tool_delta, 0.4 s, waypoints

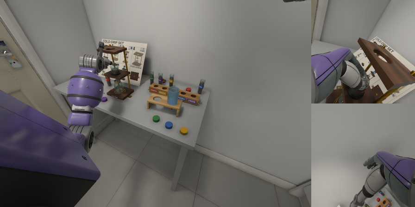R 148 -34 220, -37 14 92, 91 -15 39, 96, tips 15 -12 123, 21 106 124, 4 106 125, -13 107 122. L -247 243 670, 48 47 74, 84 1 -55, 2, tips 16 -33 124, 16 -55 126, 6 -45 63, -10 -43 56. Base. Camera 449, 0 63 78, 100 0 0

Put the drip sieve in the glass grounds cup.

L500500500500500500501t500501500i500499500m500500500r500501501
